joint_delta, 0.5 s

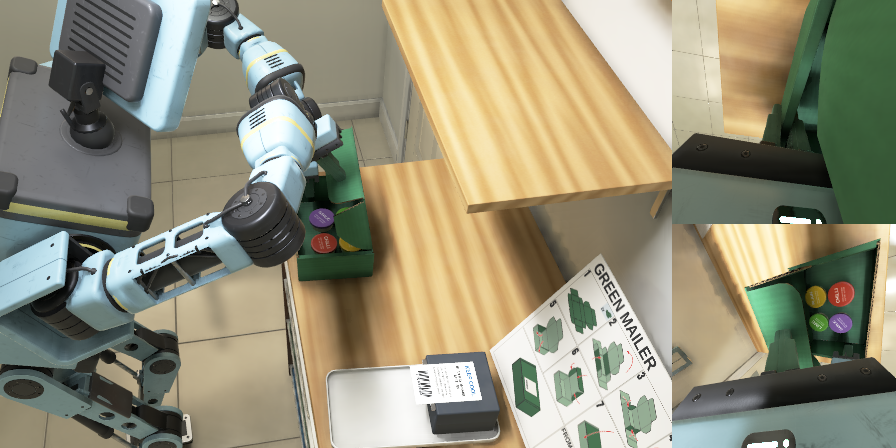R joints 140 9 -98 97 -99 86 4, 525 17 227, 55 -6 -84, -83 9 -55, 0. L joints 127 38 -112 108 -88 72 -116, 489 174 39, 7 0 -100, -7 -100 0, 9. Torso joints 428. Base. Camera 325 -985 1188, 13 67 -73, 98 -18 1

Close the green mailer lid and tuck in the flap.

R491495460528409475549500 L496497498494502500502491 B500500500
